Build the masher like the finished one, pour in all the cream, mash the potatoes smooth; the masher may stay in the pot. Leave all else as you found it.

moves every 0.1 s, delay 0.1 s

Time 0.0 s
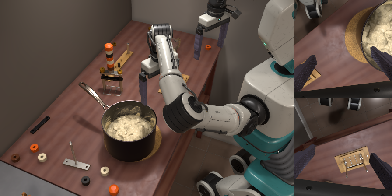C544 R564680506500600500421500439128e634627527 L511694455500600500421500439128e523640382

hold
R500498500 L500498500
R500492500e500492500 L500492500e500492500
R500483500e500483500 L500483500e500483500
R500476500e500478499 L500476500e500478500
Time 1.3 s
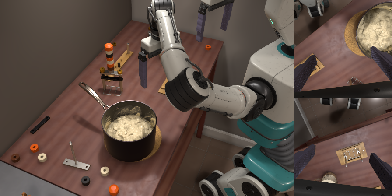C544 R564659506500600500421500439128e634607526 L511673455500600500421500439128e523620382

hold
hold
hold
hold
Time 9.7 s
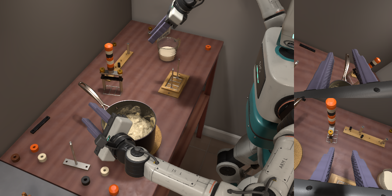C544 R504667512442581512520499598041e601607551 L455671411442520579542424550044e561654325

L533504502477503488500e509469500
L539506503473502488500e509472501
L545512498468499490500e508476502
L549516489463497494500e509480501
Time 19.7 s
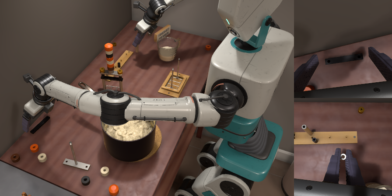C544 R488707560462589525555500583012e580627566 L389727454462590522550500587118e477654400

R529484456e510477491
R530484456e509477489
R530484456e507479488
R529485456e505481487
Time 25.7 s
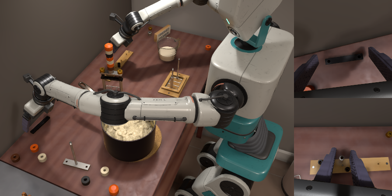C544 R455712548453583531556500583032e556634546 L389727454462590522550500587118e477654400

R499521499
R500519500e497512502
R500513501e499511504
R500506501e500506503
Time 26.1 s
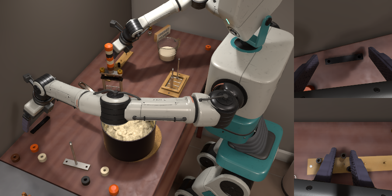C544 R455721548453583531556500583032e554638546 L388727454462590522550500587118e477654400

Re500502501
hold
R500500499500500500468
R500500500
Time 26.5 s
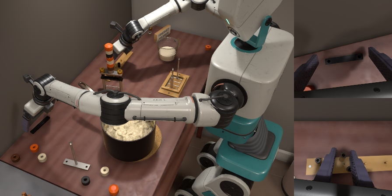C544 R455722548453583531556500583032e554640547 L388727454462590522550500587118e477654400

hold
hold
hold
hold
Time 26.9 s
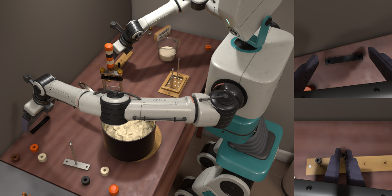C544 R455722548453583531556500583013e554640547 L389727454462590522550500587118e477654400

hold
hold
R502492500500501500500
R506483499500503500500
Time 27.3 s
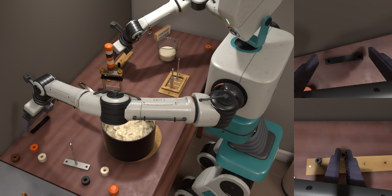C544 R455721548453583531556500583013e554640547 L388727454462590522550500587118e477654400

R520479495500506500500
R535481492500508499500
R545481490500509499500
R549482489500509499500
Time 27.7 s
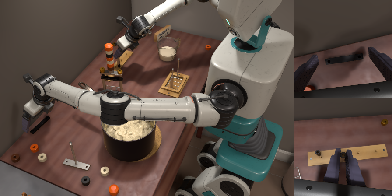C544 R466713546456583536563500577013e559632549 L388727454462590522550500587118e477654400

R551482489500510499500
R551483489500510499500e522471501
R551483488500510499500e522472499
R551483488500510499500e522475499
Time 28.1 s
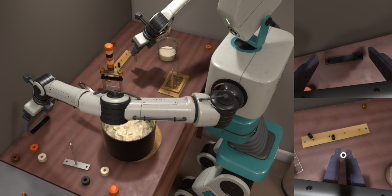C544 R488705541461582541573500568013e569619551 L389727454462590522550500587118e477654400

R551482488500510499500e523478499
R551482488500509499500e523479497
R551483488500510499500e523480496
R550483488500510499500e523481496
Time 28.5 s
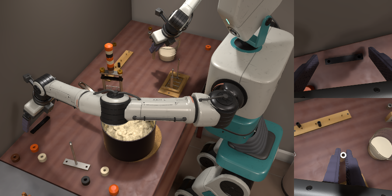C544 R510697535467582546582501557013e579608550 L389727454462590522550500587118e477654400

R548484489500509499500e522483496
R543485489500508499500e521485496
R533489492499507499500e516489496
R522493495500505499500
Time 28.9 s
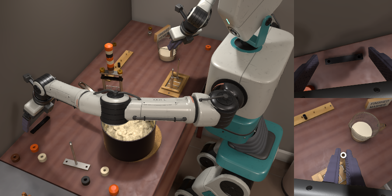C544 R529690531473582550588501547013e589601548 L389727454462590522550500587118e477654400

R511496497
hold
hold
hold
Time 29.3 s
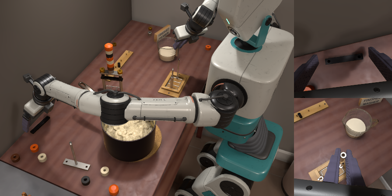C544 R533689530475583551590500544013e592599547 L389727454462590522550500587118e477654400

R504504498
R508507496
R507508497
R503508499499500500500
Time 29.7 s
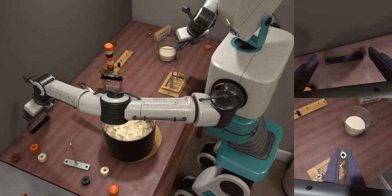C544 R535691529475583551590500544013e591599547 L389727454462590522550500587118e477654400

R501513500499500499500
R500519500
R500530499
R500539499 L500501500
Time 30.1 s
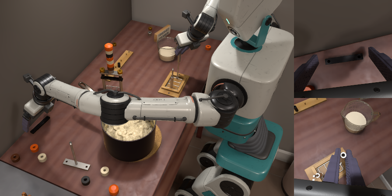C544 R536698529476583550590500544013e588600547 L389727454462590522550500587118e477654400

R500544500 L500506501500499500500
R500542500e470517491 L500511501
R500533500 L500513501
R500522499 L500511500
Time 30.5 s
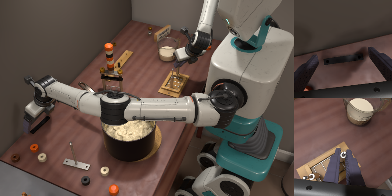C544 R536716529476583550590500544013e575607544 L388730455462590522549500587118e477655400

R500511499 L500507500
hold
hold
R500501500500500500511 L500499500500500500460
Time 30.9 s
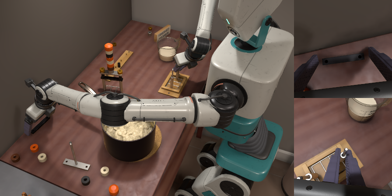C544 R536720528476583550590500544013e570610543 L388733455462590522549500587118e477657401

L500500500500500500460
L500500500500500500460
R500500501 L500500500500500500460
L500500500500500500490
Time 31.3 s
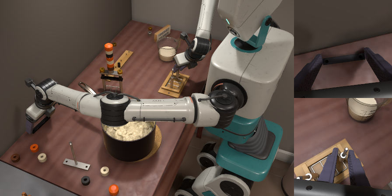C544 R536721528476583550590500544024e570610543 L389733455462590522549500587099e477657401

L500500500500500500490
L500500500500500500490
hold
hold
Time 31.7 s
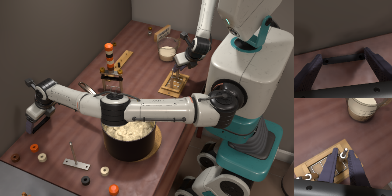C544 R536720528476583550590500544024e570610543 L388733455462590522549500587099e477657401

hold
hold
hold
R497497505500496500500 L503493499500503500500
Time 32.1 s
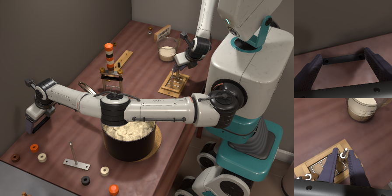C544 R536720529476583550590500544024e570610543 L388733455462590522549500587099e477657401

R493494511500492499500 L507484497500507500500
R486490518499486499500 L512472495500513500500
R478488521499480499508 L517465494500518500500e505480475
R467491521499474498500e533513540 L521457492500521500500e507481472
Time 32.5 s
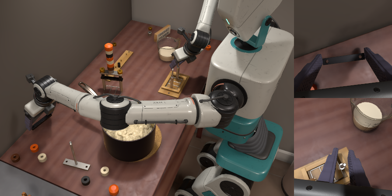C544 R531717534469584545582499558024e577609549 L392724453465590527561500579099e477653395

R456495518499470497500e527532547 L523453491500523499500e508485474
R450501514499469497500e517540541 L523452490500524499500
R447504510500470498500e505534526 L524452491500524499500
R447505507500470499500e498532518 L528453493500526499500
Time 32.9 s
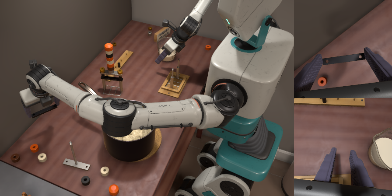C544 R512716541457586527550497587032e588619567 L402704449476590537584501554099e481646383

R448505505499470498500e493527511 L532456497500527499500
R449506506499471498500e487522504 L539465506499528500500
R449505504499471498500 L545476514499529500500
R450505504499471498500e476532499 L547487521500528499500
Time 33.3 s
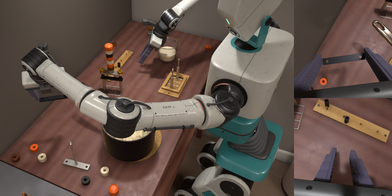C544 R492718544453588509514497599032e585631571 L415688449490590543598501521099e483641379

R451505504499472498500e473541497 L547497526500526498500
R457506504499475499500 L547502530500524499500
R463505502499478499500 L548504530500524499500
R472502500499483499500 L548504529500524499500
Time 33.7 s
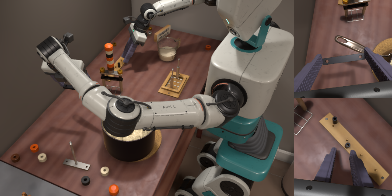C544 R470721548458590488470499595032e574646569 L437685461509590543597501478099e483640379

R481502499499488500500 L548504530500524499500
R490501499 L548503530500524500500e496496517
R496500499500498500500 L548503529500524500500e496495520
R499499499 L547503528500524500500e495497524
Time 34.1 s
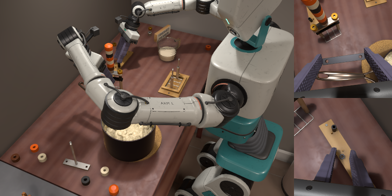C544 R463721548461590480456500590032e565653563 L458687473524590536583500444099e482640385

L547504528500524499500e495499527
L547504529500524499500e496499530
L547504529500524500500e497498534
L546504528501524500500e499497535
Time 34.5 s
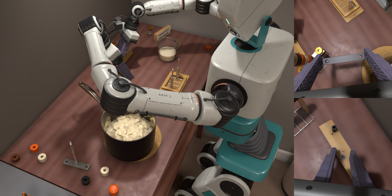C544 R463721548461590480456500590032e564653563 L479689486536590525557500418099e480639397

L546504527501523499500e500499538
L546503527500523499500
L545503528500524500500
L545504528500524500500
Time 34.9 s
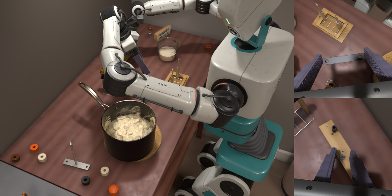C544 R463721548461590481456500590032e564653563 L497690496542590512529500404099e480638414

L545504528501523500500
L545504527501523500500
L544504527500523500500
L539506524500522500500e526501547
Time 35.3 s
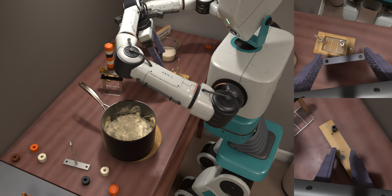C544 R463721548461590480456500590032e564653563 L519692510544590495488500401099e486639435

L533509520501520500500
L520512512501515500500
L508513505500510500500
L501510501500506500500
